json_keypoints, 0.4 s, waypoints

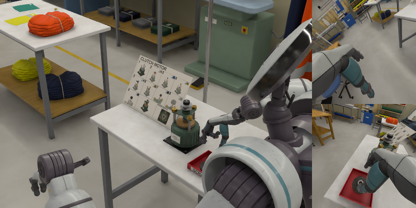R 561 -313 897, -1 34 -94, 100 0 -1, 45, tips 21 14 153, 21 103 155, 9 55 92. L 635 436 1001, 0 0 -100, -100 0 0, 119, tips 21 14 152, 30 -130 154, 6 -130 154. Base. Camera -319 856 1924, 63 -60 -49, -69 -73 0
{"right": {"points": [562.1, -353.4, 1010.1, 528.3, -313.1, 897.4, 593.0, -313.0, 896.7], "thumb": [21.2, 13.7, 153.3], "index": [21.4, 102.9, 154.6], "middle": [8.5, 54.7, 91.7]}, "left": {"points": [635.1, 436.1, 1120.9, 565.5, 436.0, 1000.9, 704.5, 436.0, 1000.8], "thumb": [21.4, 13.5, 151.9], "index": [29.9, -129.6, 153.6], "middle": [5.8, -130.1, 154.5]}, "base": [0.0, 0.0, 0.000]}

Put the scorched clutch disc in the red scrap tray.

{"right": {"points": [551.0, -352.3, 1068.5, 517.0, -310.2, 956.5, 582.5, -310.6, 955.7], "thumb": [21.3, 13.0, 153.3], "index": [20.8, 102.9, 154.6], "middle": [8.5, 54.8, 92.3]}, "left": {"points": [634.9, 436.0, 1121.0, 565.3, 436.0, 1001.0, 704.3, 436.0, 1000.9]}, "base": [-0.1, 0.0, 0.000]}
